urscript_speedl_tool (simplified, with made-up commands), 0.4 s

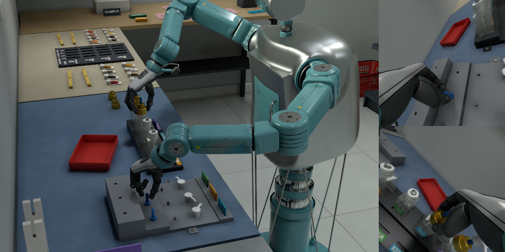R -168 706 1609, 1 100 -2, -93 0 -38, 28, tips 14 25 124, 24 67 125, 7 67 125. L -121 779 1190, 0 100 0, 92 0 -39, 6, tips 15 -31 125, 15 -62 125, 7 -44 74. Base. Camera 839, 0 43 90, 100 0 0

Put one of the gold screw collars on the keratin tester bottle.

right: speedl(in_tool([0.003, 0.002, 0.001, -0.04, 0.01, 1.94]), a=5)
right: rq_move(222)
right: set_thumb([0.000, 0.000, 0.000])
right: set_index([0.000, 0.000, 0.000])
right: set_middle([0.000, 0.000, 0.000])
left: speedl(in_tool([0.000, 0.000, 0.000, 0.00, 0.00, 0.00]), a=5)
left: rq_move(238)
left: set_thumb([0.000, 0.000, 0.000])
left: set_index([0.000, 0.000, 0.000])
left: set_middle([0.000, 0.000, 0.000])
set_base([0.000, 0.000, 0.000])
